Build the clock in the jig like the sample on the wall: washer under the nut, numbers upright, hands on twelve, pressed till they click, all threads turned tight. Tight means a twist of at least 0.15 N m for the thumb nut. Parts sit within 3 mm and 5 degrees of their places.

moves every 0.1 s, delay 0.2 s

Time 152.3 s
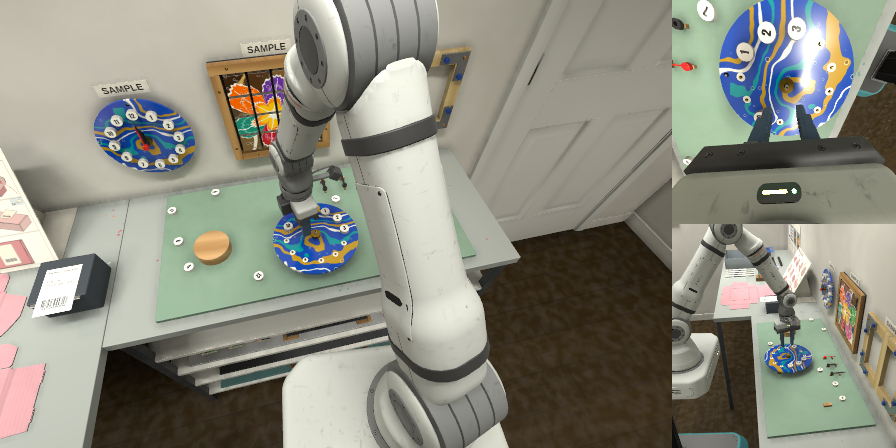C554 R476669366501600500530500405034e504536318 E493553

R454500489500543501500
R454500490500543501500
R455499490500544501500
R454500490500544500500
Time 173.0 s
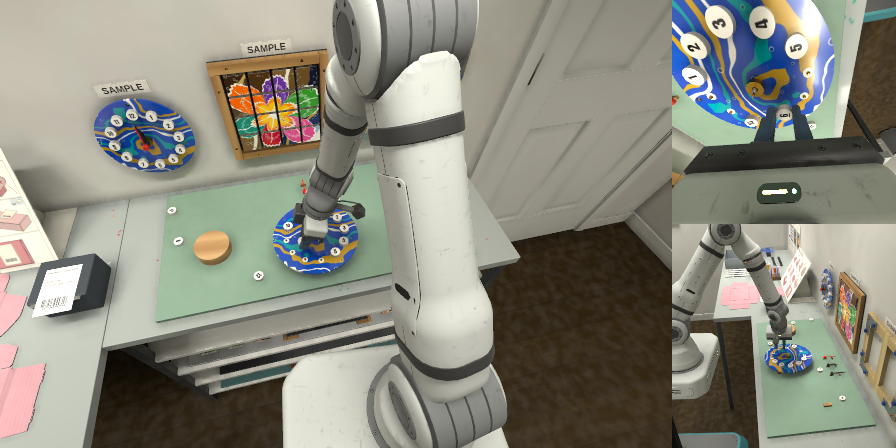C554 R486673356470595497513501401023e518533319 E493553

R507507494
R503503499
hold
hold
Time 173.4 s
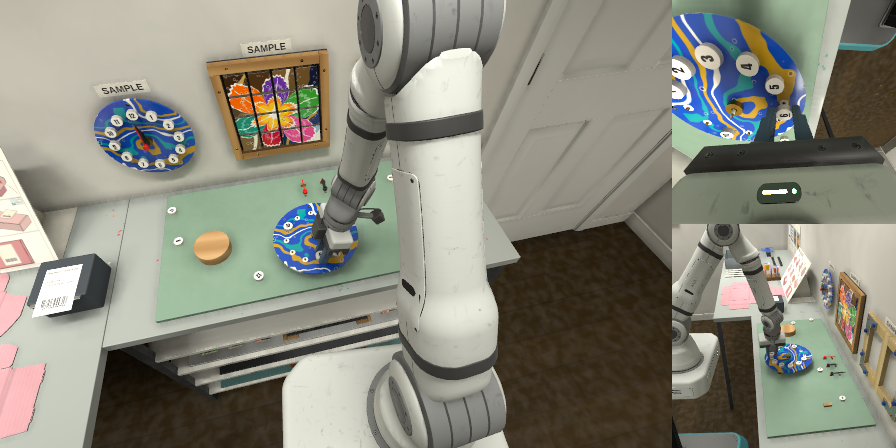C554 R493676350471595492526500403023e520534321 E493553

R499502500
R498505500
R499508500
R500508500
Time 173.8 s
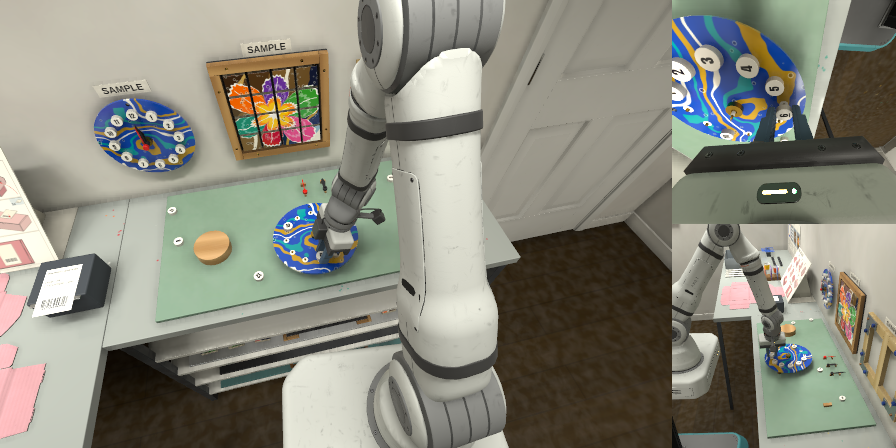C554 R493676350471595492526500404023e520534322 E493553

R500505500
R500502500
R500500500501499500500
hold
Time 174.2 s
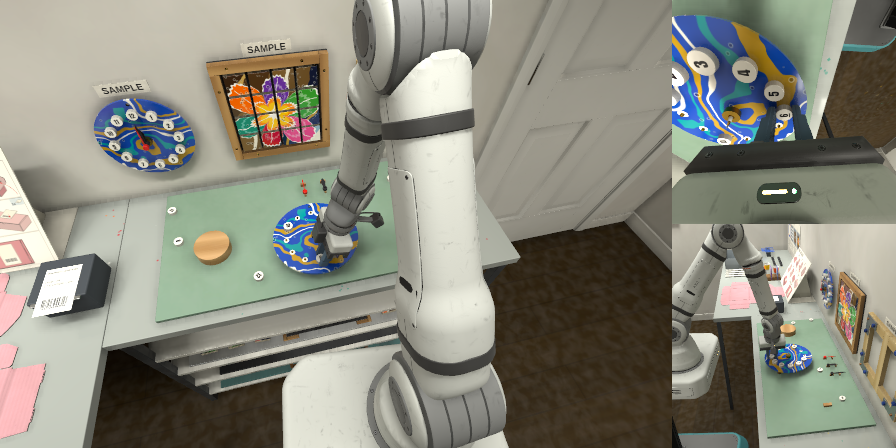C554 R493679350471595492526500403023e519536324 E493553

hold
R500500500500500500510
R500500500500500500506
hold
hold
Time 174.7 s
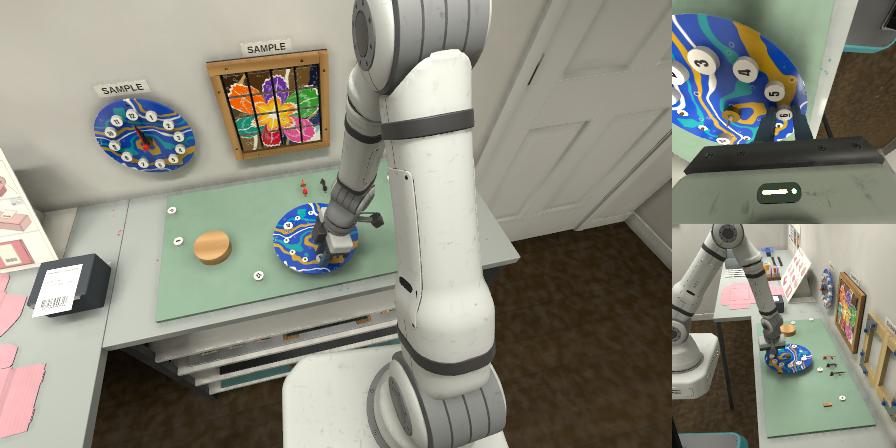C554 R493679350471595492527500404023e519536324 E493553

hold
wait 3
R500491501500501499500
R501484504500503499500
R502483514500511498500
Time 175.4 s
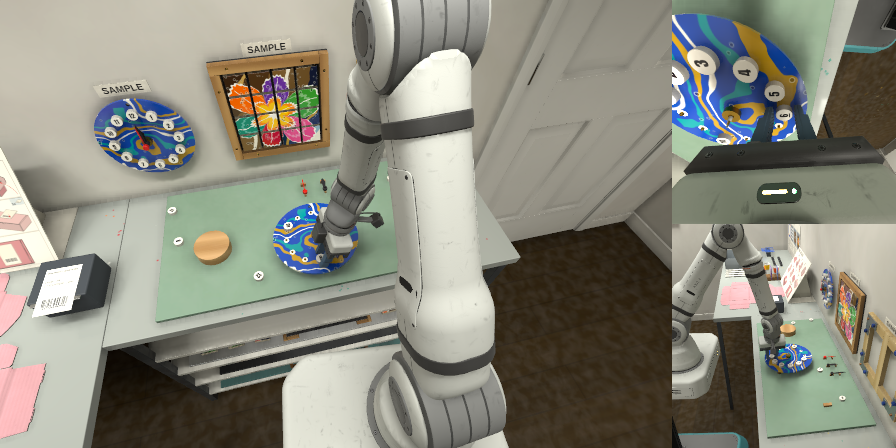C554 R493679350471595492527500404029e519535323 E493553

R504489526500520496505
R506494538500528494500
R507498545500532493500
R508500548499535492500
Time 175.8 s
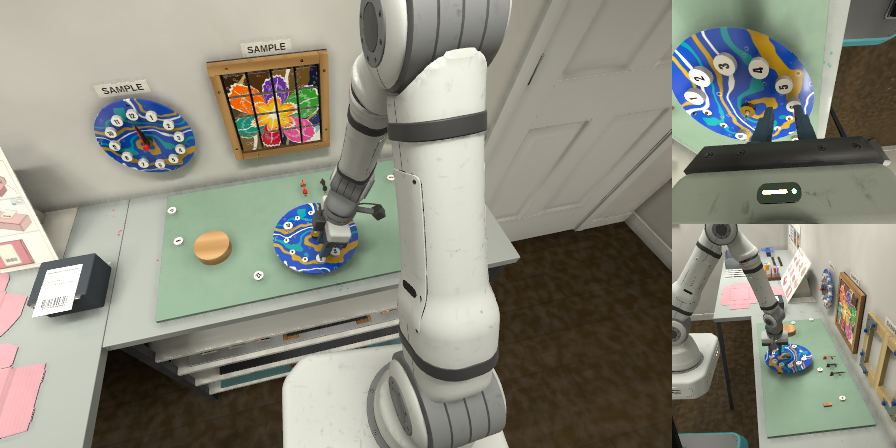C554 R494673358474597498507500400034e521533320 E493553

R508500549498536492500
R508499548498537493500
R509499548497536493500
R509500548496536493500
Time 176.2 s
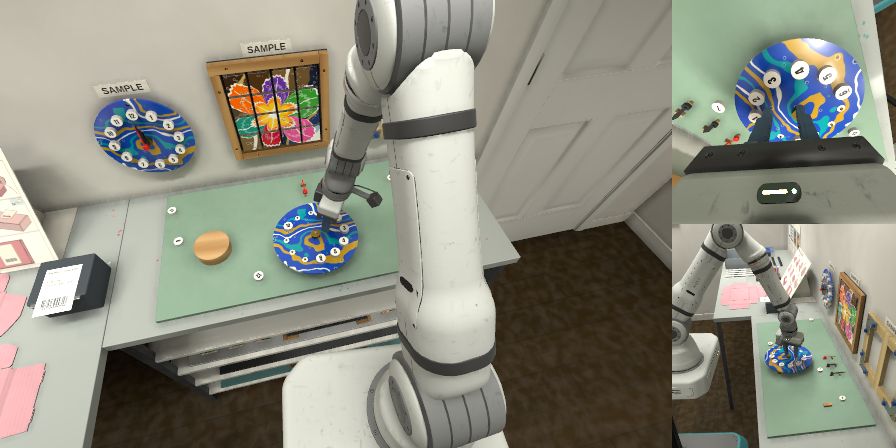C554 R497673378486599506459500409034e519537326 E493553

R508500548495536494500
R507502542495532496500
R506505534496526497500
R504512520498516498500
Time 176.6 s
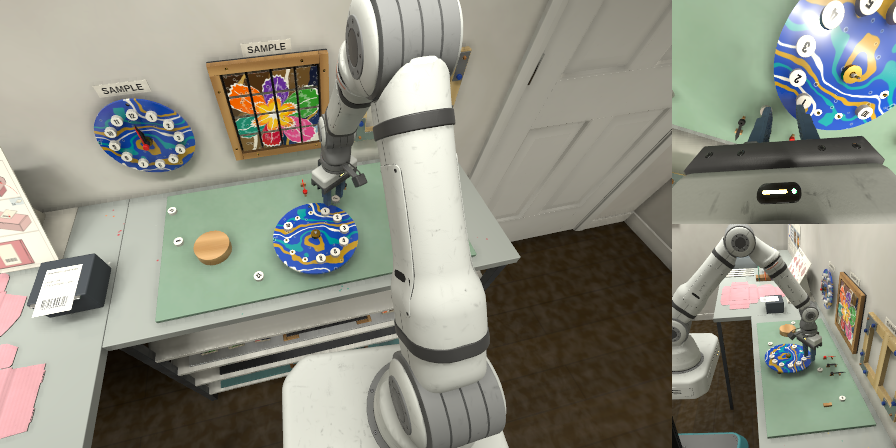C554 R500673398498600503420500440034e518546337 E493553

R501516509499507499500
R500512502500502500500
hold
R500500499
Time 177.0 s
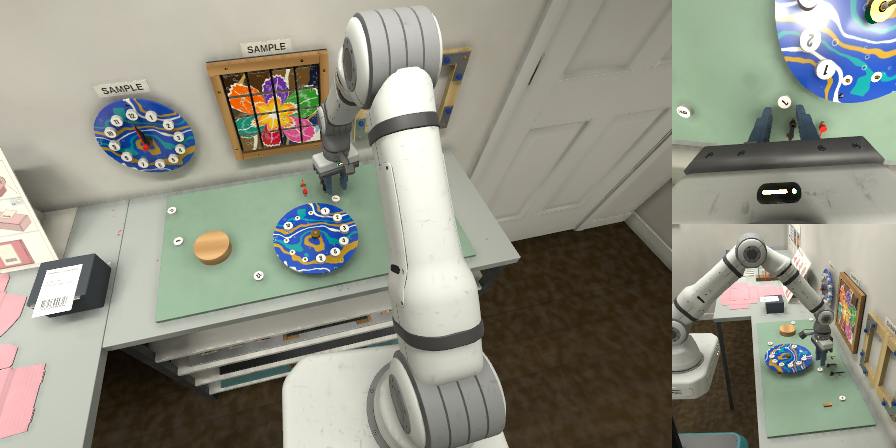C554 R501678405500600500410500457034e517553342 E493553

hold
hold
hold
R499509500
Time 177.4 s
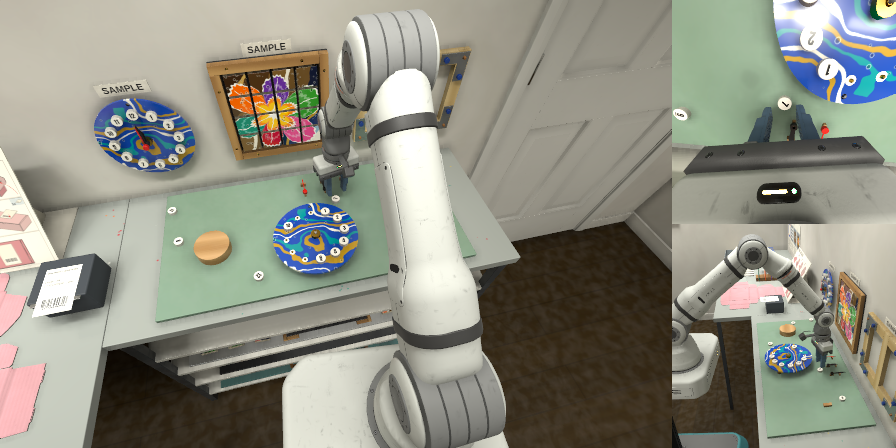C554 R501678405500600500409500457034e517553342 E493553

R499519500
R499523501
R500520500
R500512500
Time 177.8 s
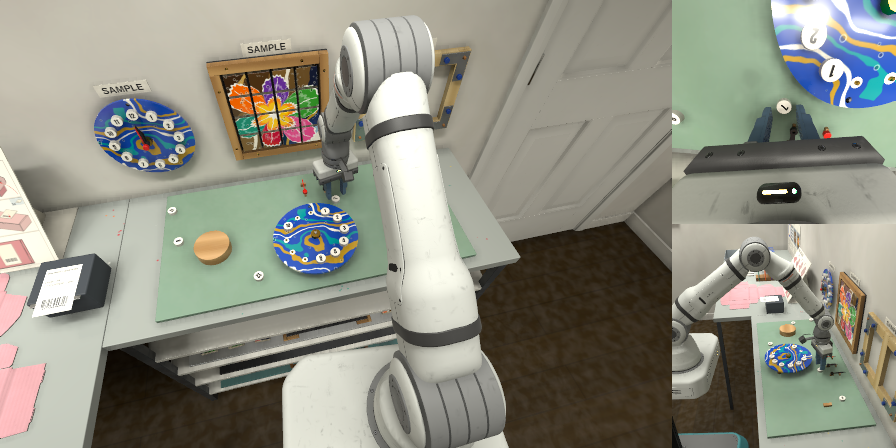C554 R501685405500600500410500457034e516556345 E493553

hold
hold
R500499499500500500466
hold
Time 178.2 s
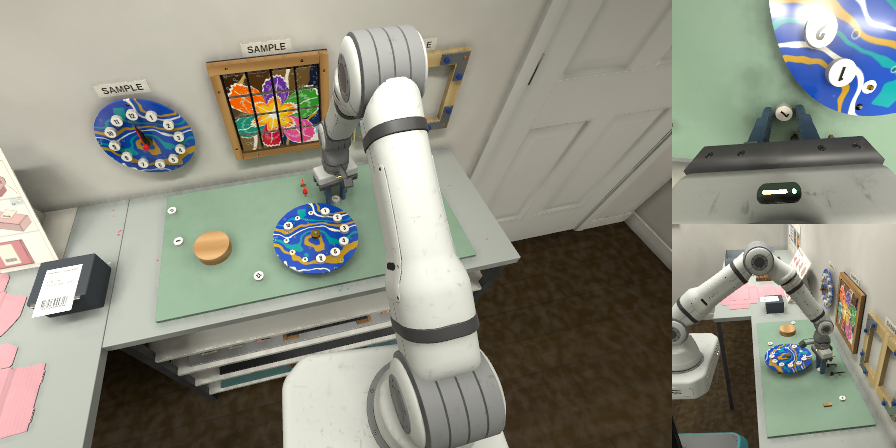C554 R500688406500600500410500457034e516558347 E493553

hold
hold
hold
hold
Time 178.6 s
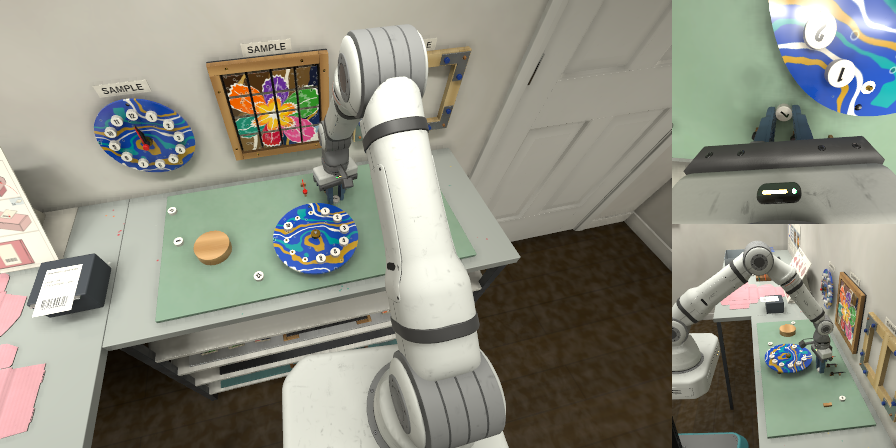C554 R500688405500600500410500457022e516558346 E493553

R500491500
R500479500
R499464497500502500500
R497457491500506500500
R492463475500516500500
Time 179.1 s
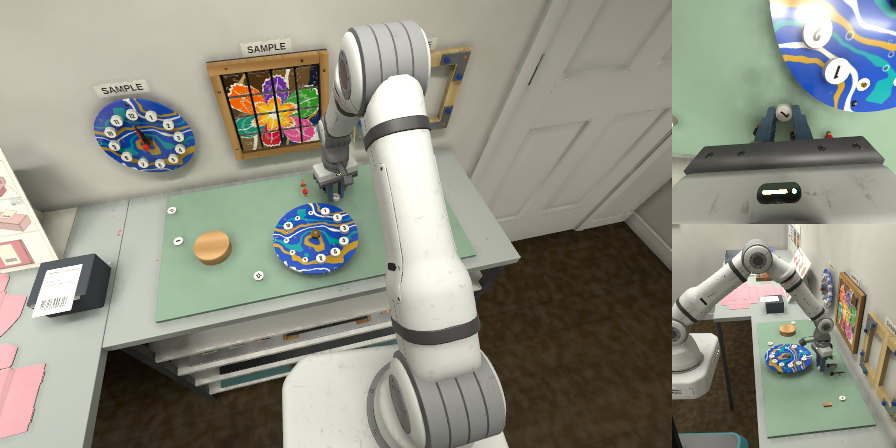C554 R500682405500600500409500458022e517553343 E493553

R486476458500526500500
R482489448499533500500
R481496445499536500500
R481500444500537500500
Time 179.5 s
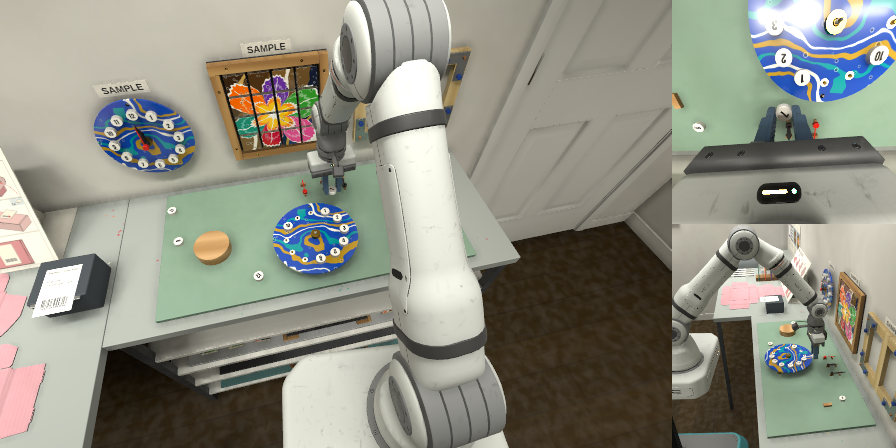C554 R496669393500600501401500484022e515541330 E493553

R481500443500536501500
R481500443500536501500
R481501446499535501500
R483506453499531500500
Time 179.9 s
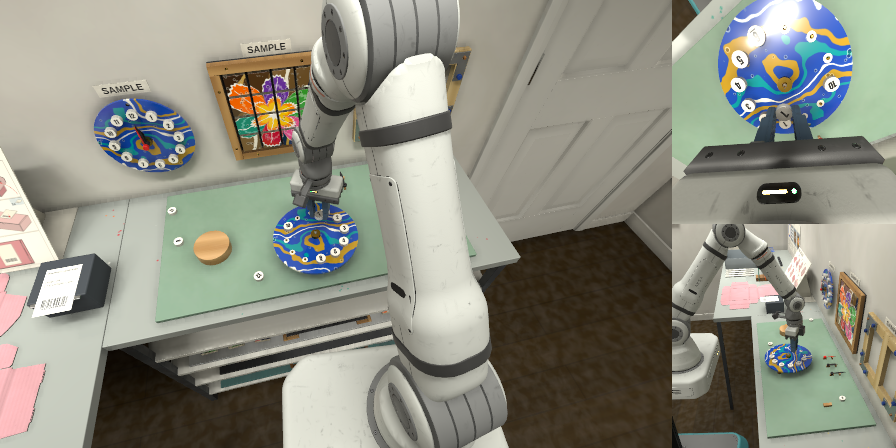C554 R489668370500600501406500535022e512534318 E493553

R487511463499525500500
R493517478500515500500
R497519491500506501500
R499513498
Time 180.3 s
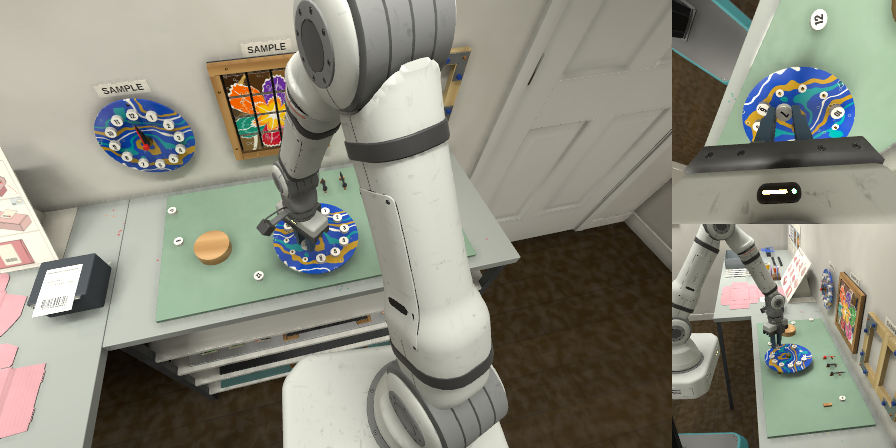C554 R483672352501600500428500569022e507532313 E493553

R500505500
R500500500500500500500
hold
hold
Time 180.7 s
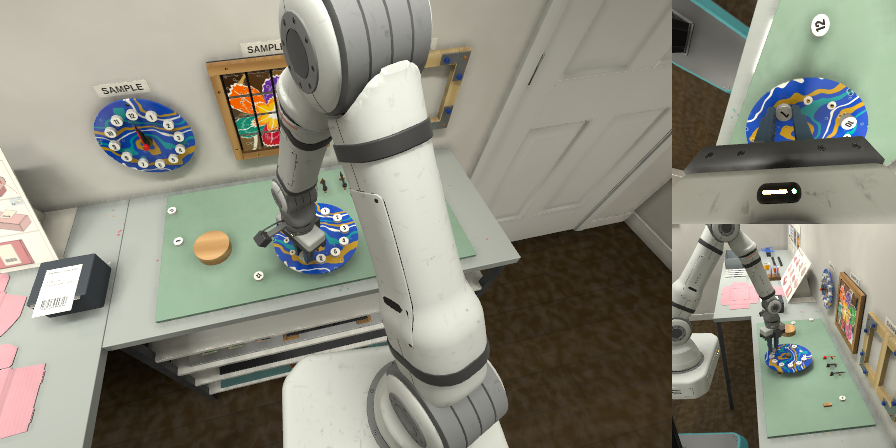C554 R482676350500600500429500571022e505534315 E493553

R501502500500501500500
R501505500
R501507501
R500508501
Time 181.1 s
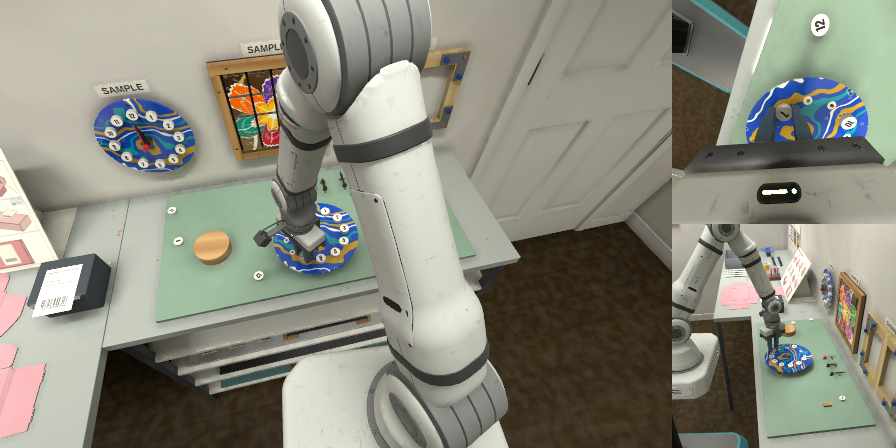C554 R482677351500600500430500572022e505535316 E493553

R500505500
R500502500
hold
hold
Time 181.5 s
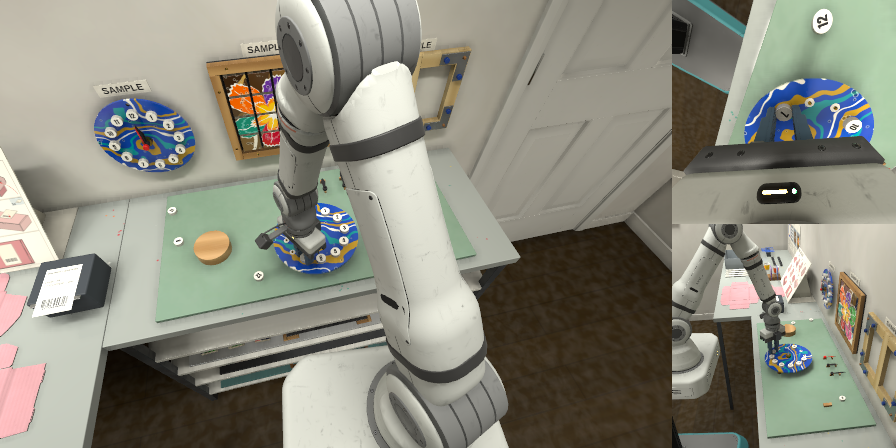C554 R483679351500600500430500572022e504536318 E493553

R500500500500500500510
R500500500500500500507
hold
hold
hold
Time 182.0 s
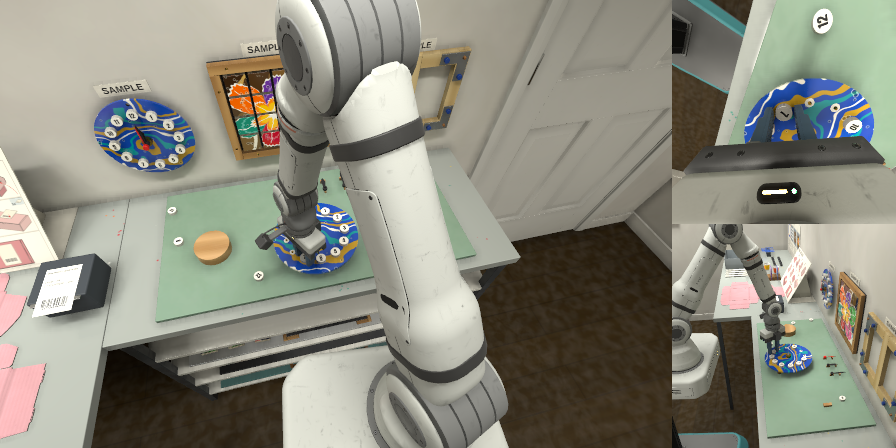C554 R483679351500600500430500572029e504536318 E493553

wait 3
R499490500
R494481501
R477480505500499500500
R459486509500498500505
R446493513
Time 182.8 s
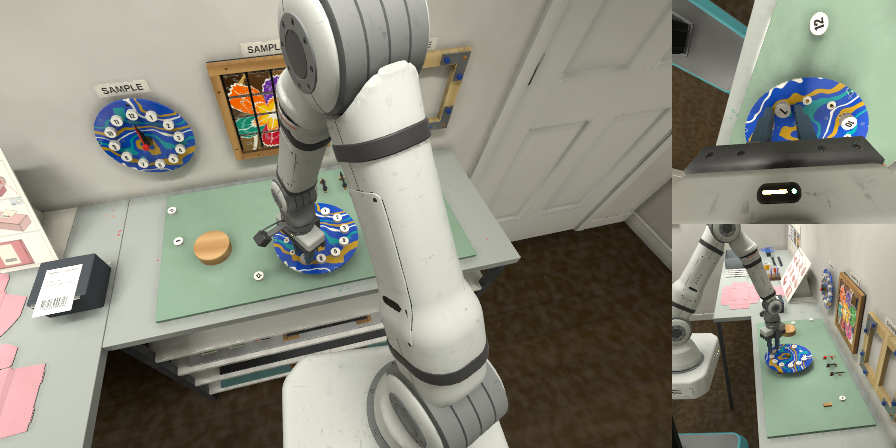C554 R481674351500600500430500572029e504534314 E493553

R441497514500498500500
R439500513500498500500
R439501514500498500500
R440500514500498500500
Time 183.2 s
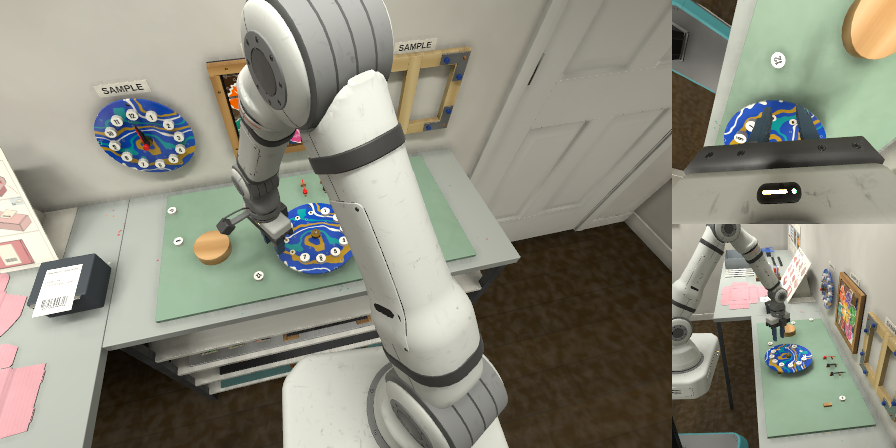C554 R458672356500600500428500569034e493539315 E493553

R440499514500497501500
R439500513500497501500
R439500513500498501500
R440500514500498500500
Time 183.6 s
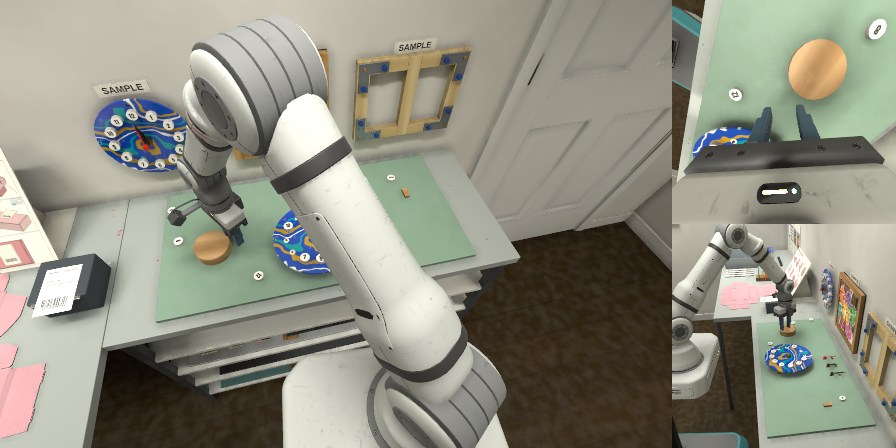C554 R433672362501600500426501567034e481549317 E493553

R441501514501498500500
R444505513501498501500
R450510511500498501500
R468517507
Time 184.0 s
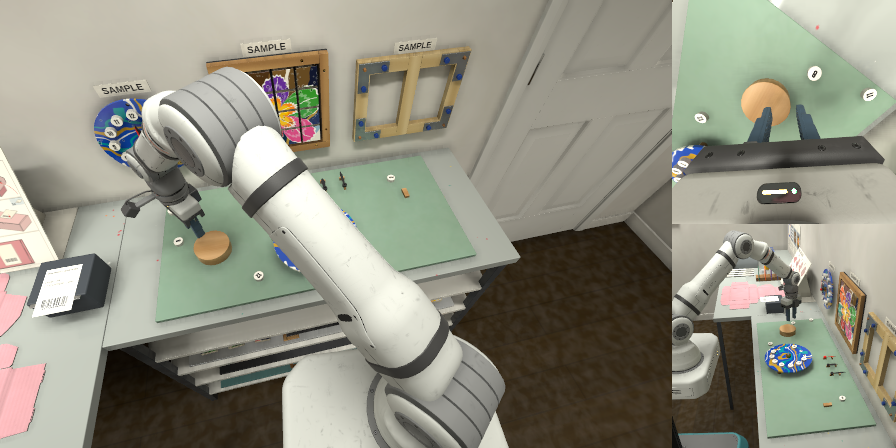C554 R408672367501600500424501565034e468564320 E493553

R486520504
R497513501
R500504500
hold
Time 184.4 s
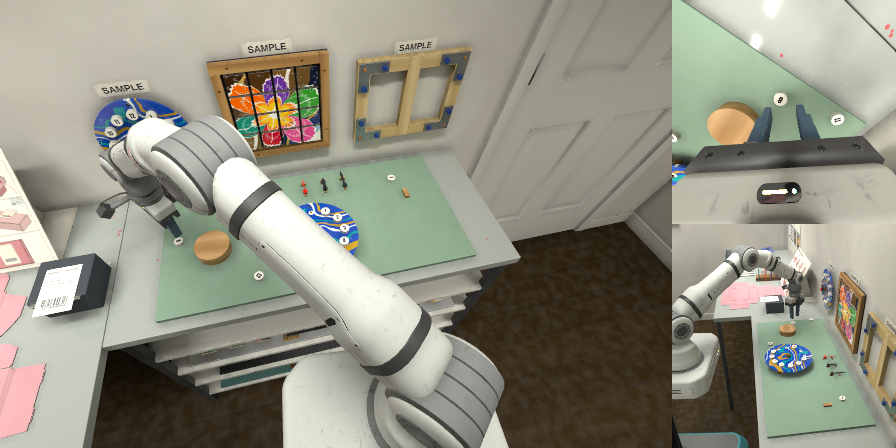C554 R397679369501600499423501564034e462575322 E493553

hold
R502508497501499500500
R503517494
R502521494500499500500
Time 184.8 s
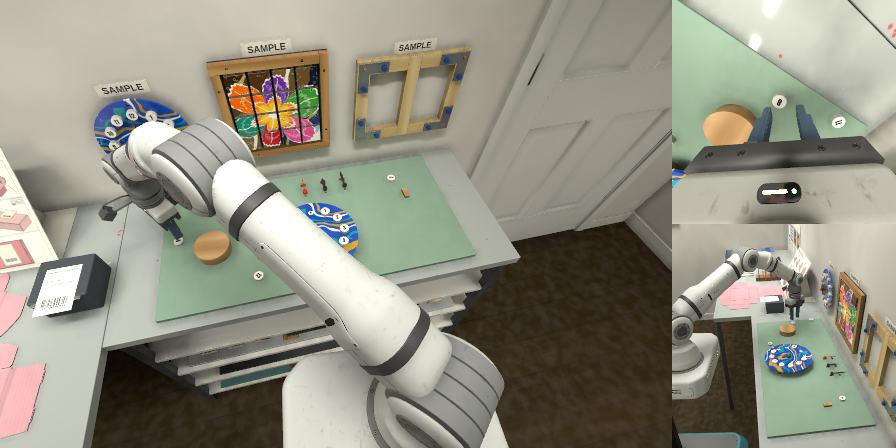C554 R397680369500600500423500563034e462575322 E493553

R501519497
R500512499
hold
hold
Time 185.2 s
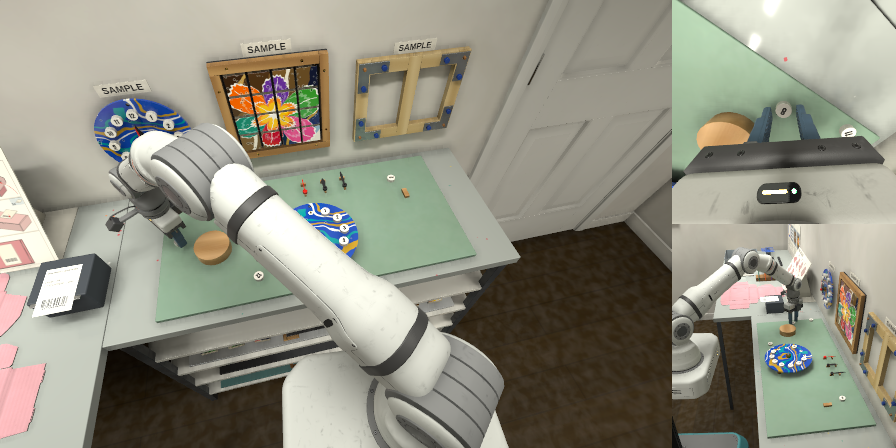C554 R397688367500600500422500563034e461578322 E493553

R501500500500500500466
hold
hold
hold
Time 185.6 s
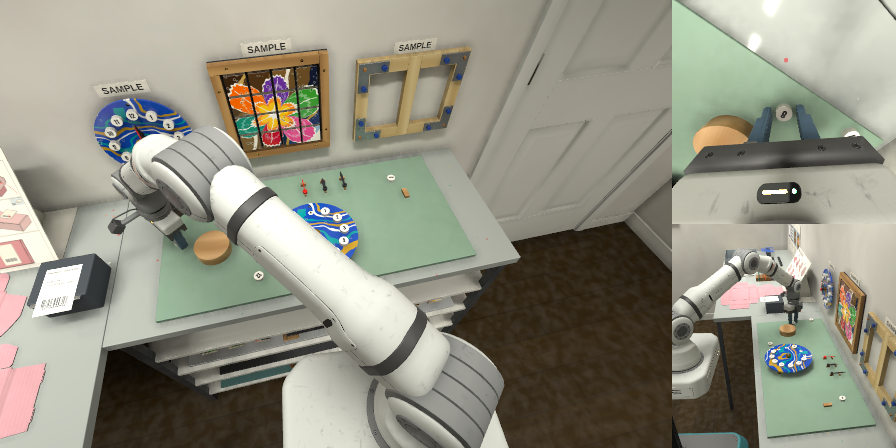C554 R397688367500600500422500563029e461578322 E493553

hold
hold
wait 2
R500490500
R502480499500499500500
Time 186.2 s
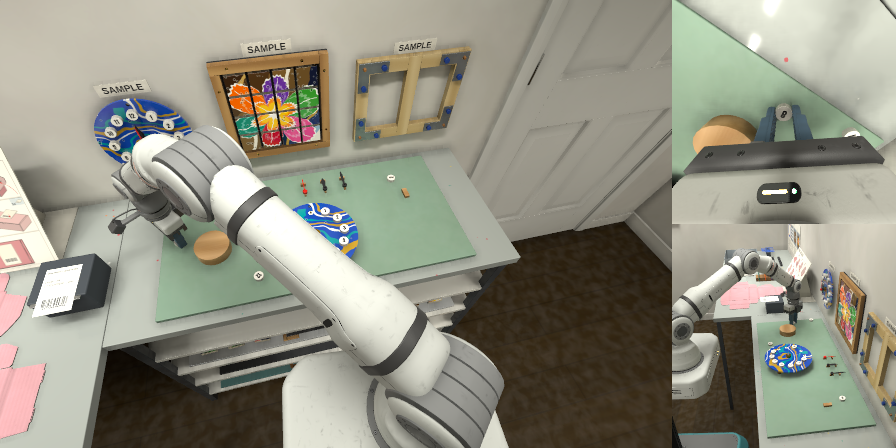C554 R397688367500600500422500563022e461578322 E493553

R510470498500495500500
R521467496500489500500
R537476494500480500500
R551489492500473500500
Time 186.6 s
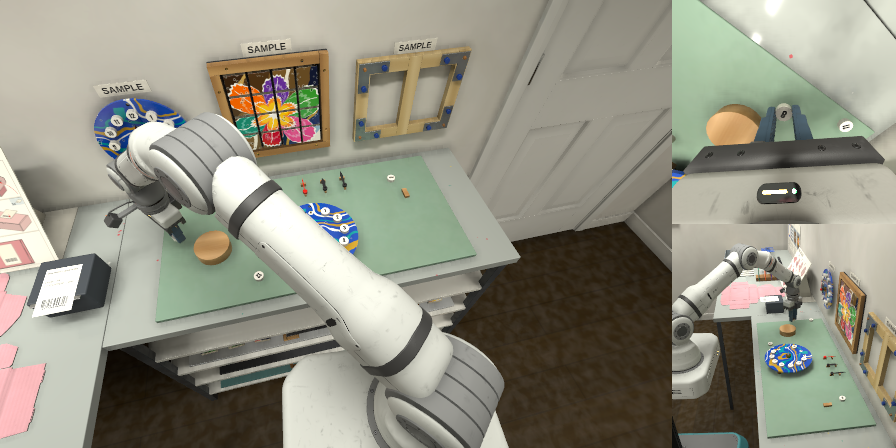C554 R402678367500600500417500556022e465569320 E493553

R558498491500469500500
R558500491500468499500
R558500491500469499500
R557500491500469499500
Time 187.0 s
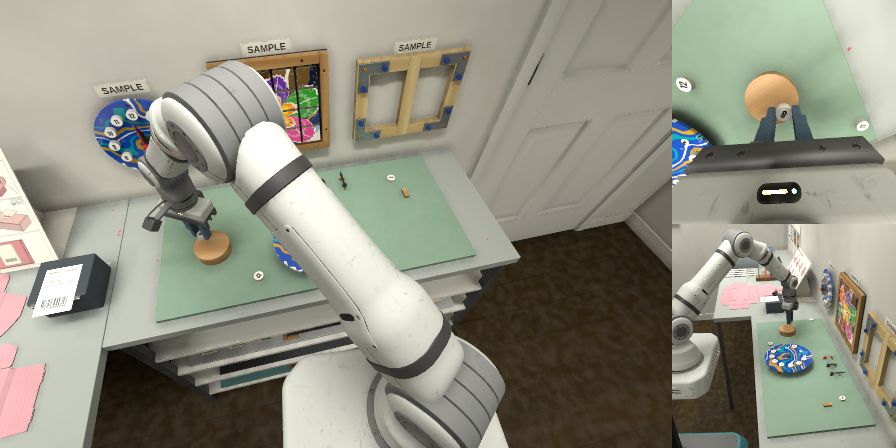C554 R424675363499600501402499518022e477553319 E493553

R558500491499468499500
R558500491500468499500
R558501491500469499500
R556500491500469499500
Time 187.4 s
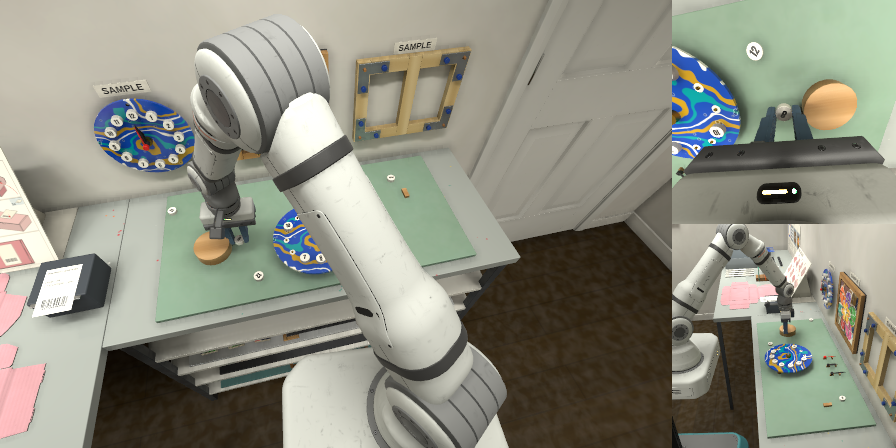C554 R448675360499600501404499473022e489543318 E493553

R551500492500472499500
R543500493500476499500
R530503495500483500500
R519504497500490500500
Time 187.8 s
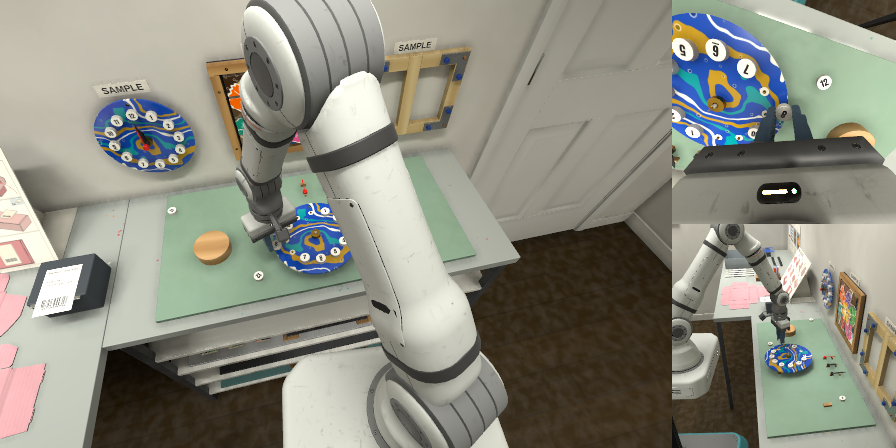C554 R469675357499600501422500438022e499537317 E493553

R509504499500495499500
hold
hold
hold
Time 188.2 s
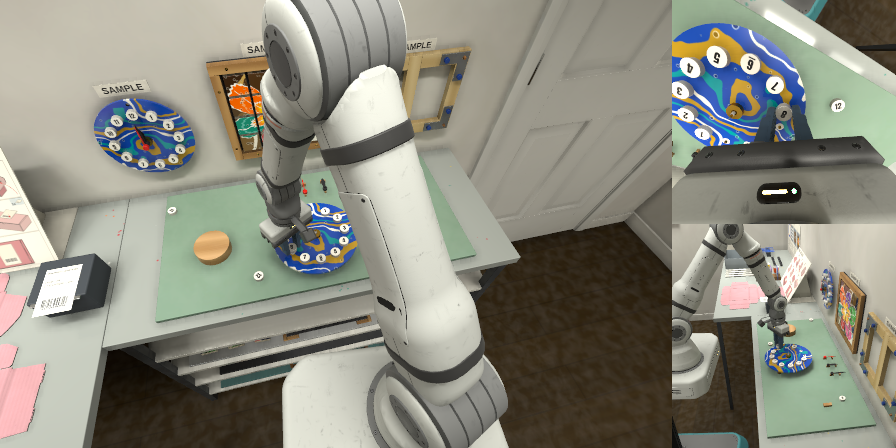C554 R474676356500600501429500430022e501537318 E493553

R499502500
R499505500500501500500
R499507500
R500507500
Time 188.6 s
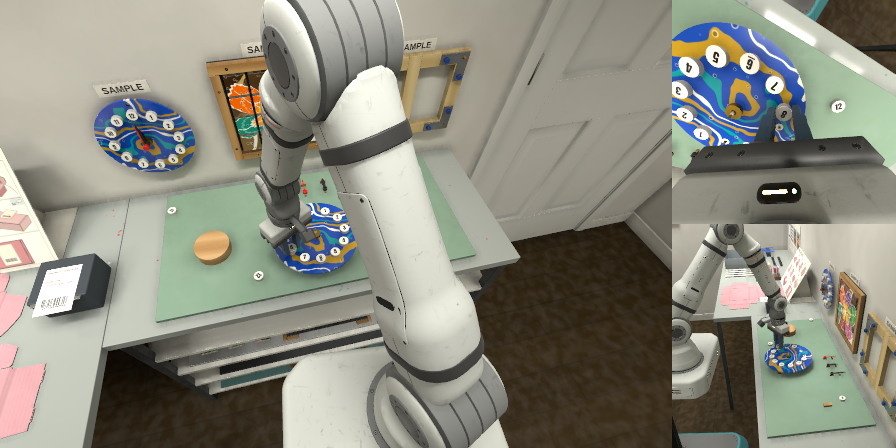C554 R474677356500600501428500431022e501538318 E493553

hold
R500502500
hold
hold
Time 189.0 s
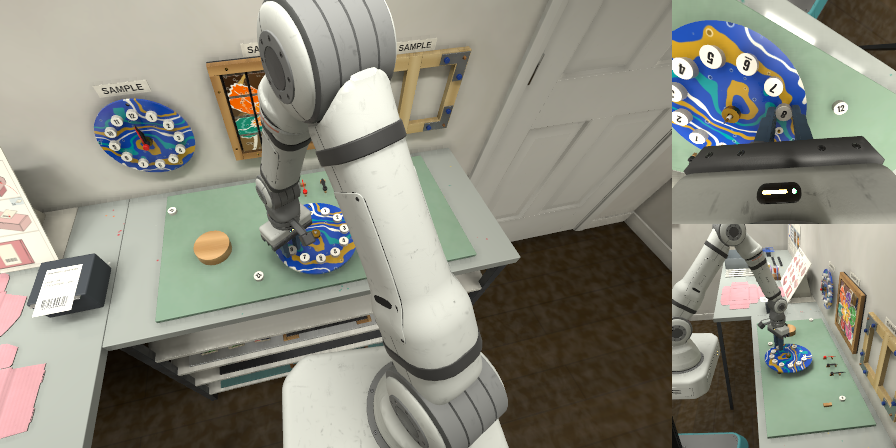C554 R474679356500600501428501431022e500539319 E493553

R500499500500500500510
R500500500500500500507
R500500500
hold
hold
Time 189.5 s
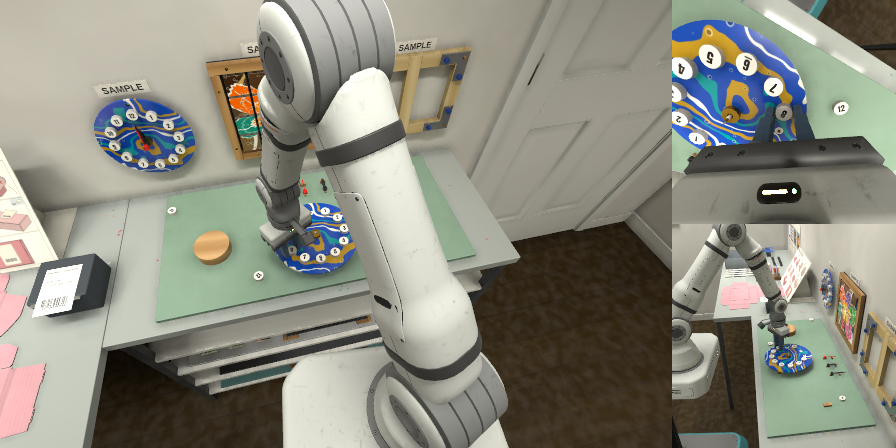C554 R474680356500600501428501431029e500539319 E493553

hold
R501490500
R503480503
R514474514500498500500
R527477526500496500504
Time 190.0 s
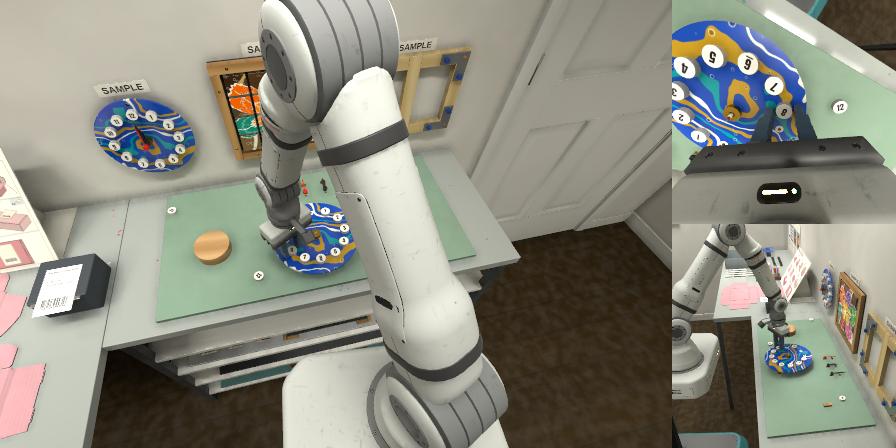C554 R474676356500600501428500431029e502537317 E493553

R538486537500494500500
R543495542500494500500
R544500544500494500500
R544501544500493500500
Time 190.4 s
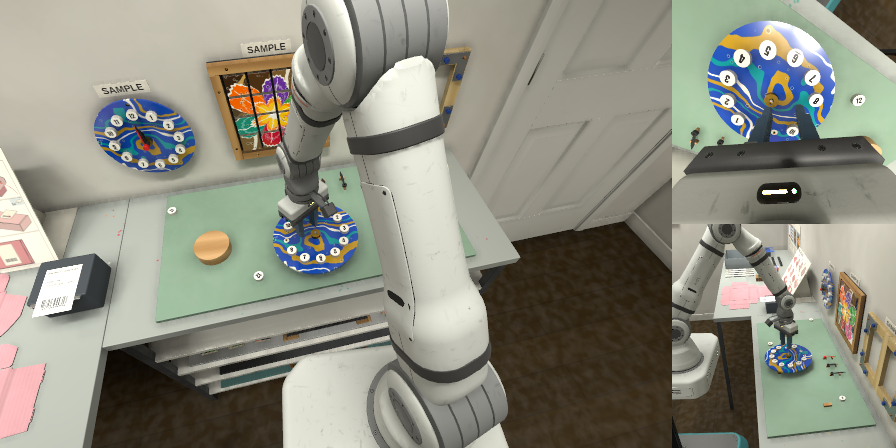C554 R488669370499600501433500426033e512535321 E493553

R545500544500493500500
R545500544500493499500
R545500545500493499500
R544500544500493499500
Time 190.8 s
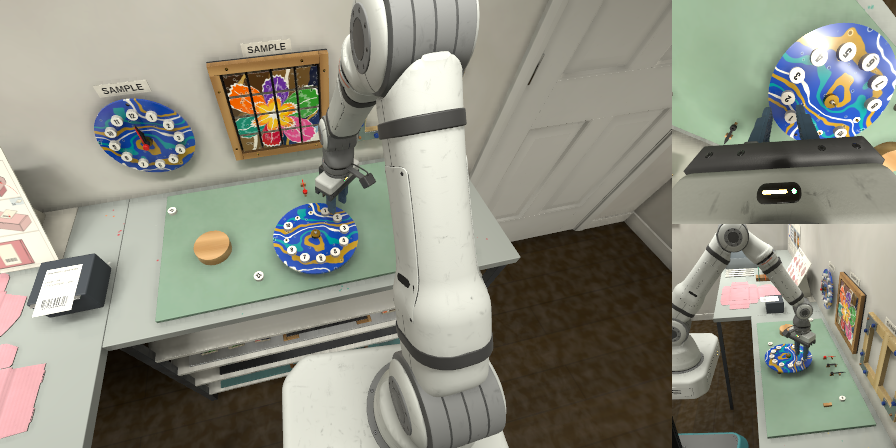C554 R506669389499600500441499419033e521540330 E493553

R544500544500494500500
R544500544501494500500
R545500544501494499500
R544501543501493499500
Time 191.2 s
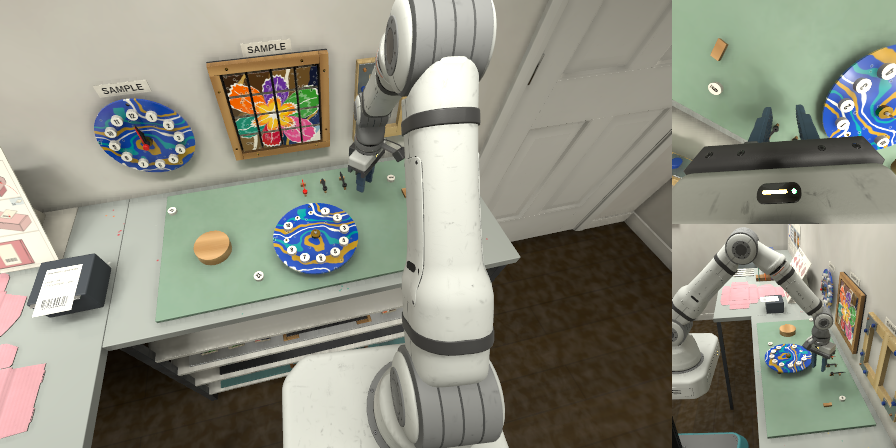C554 R524670408499600499449499414033e531547340 E493553

R540507540500494500500
R534515535500495500500
R521521522
R509522509
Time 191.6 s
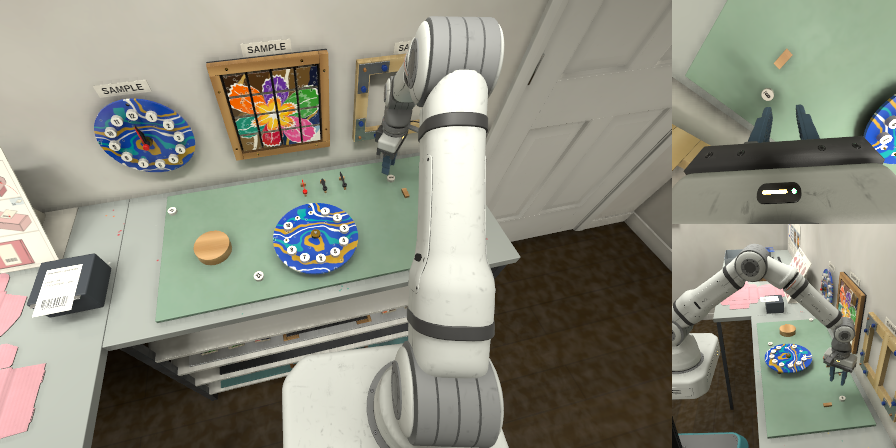C554 R541673424499600499456499410033e539559349 E493553

R501514501
R500505499
hold
hold
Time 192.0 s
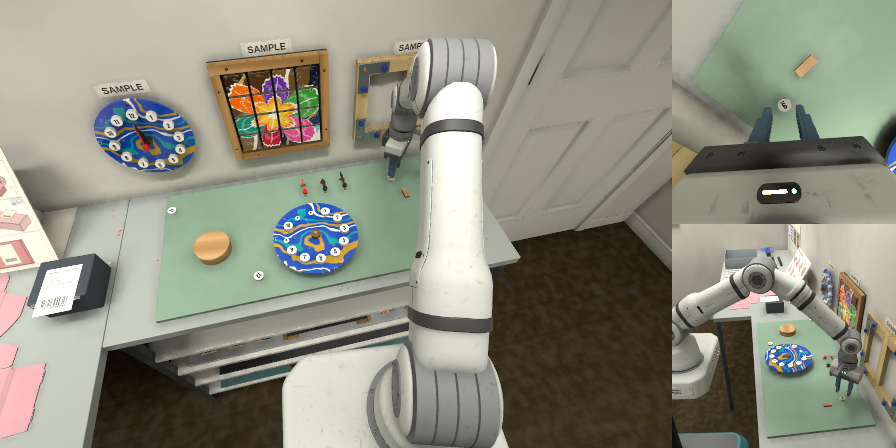C554 R543679427499600500457499410033e541564352 E493553

hold
R500500500500499500500
R499504500
R497513501
R497520502
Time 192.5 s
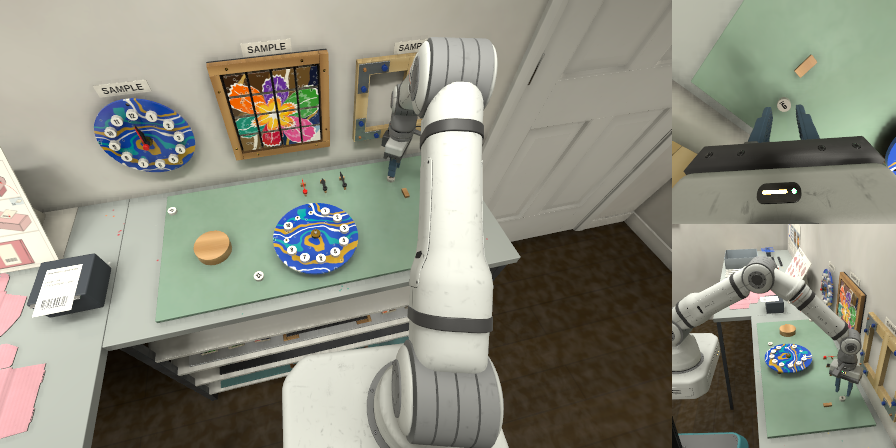C554 R543679427500600500458500409033e541564353 E493553

R498522501
R500516500
R500508500501499500500
hold
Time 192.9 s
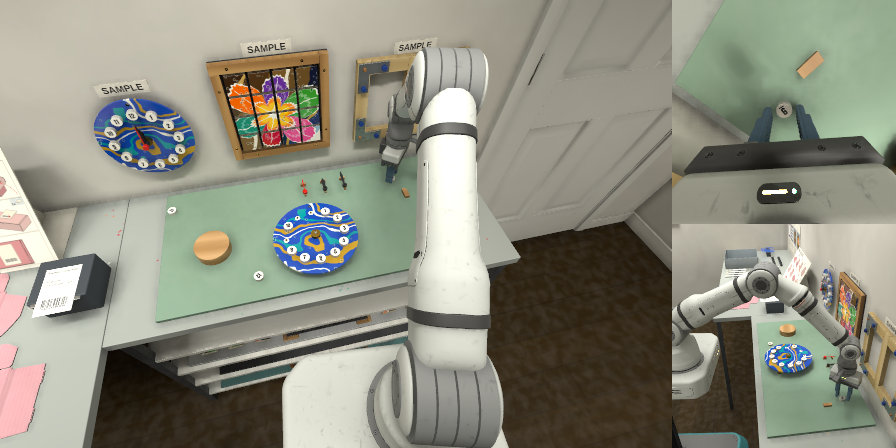C554 R542687427500600499458499409033e540569355 E493553

hold
R500499499500500500466
hold
hold
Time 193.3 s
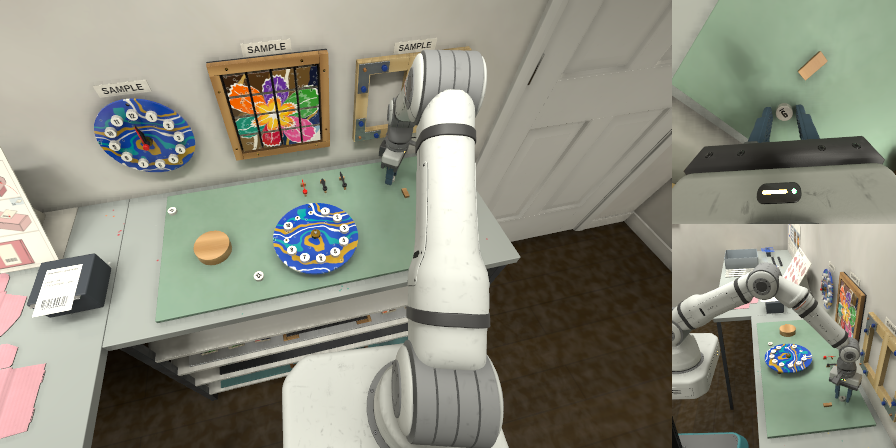C554 R542688427500600500459500409031e540569355 E493553

R500500500
hold
hold
hold
hold
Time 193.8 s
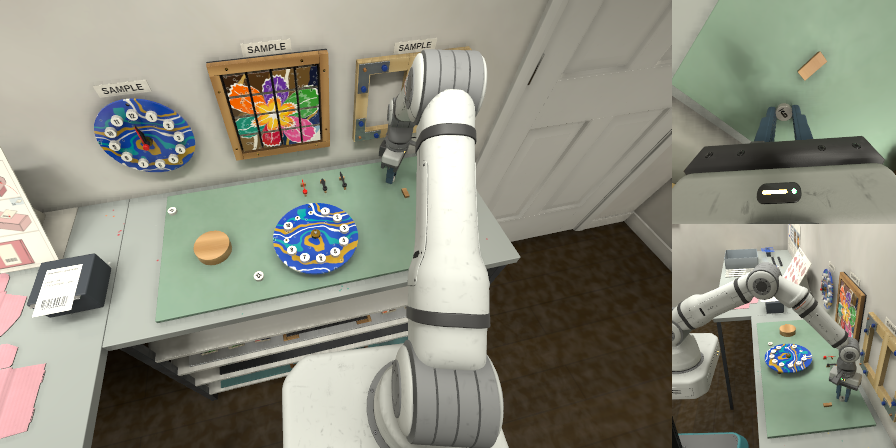C554 R542688427500600500459500409022e540569356 E493553

R500490500
R498479498500501500500
R491467492500506500500
R481465484500511500500
R467475474500517499500
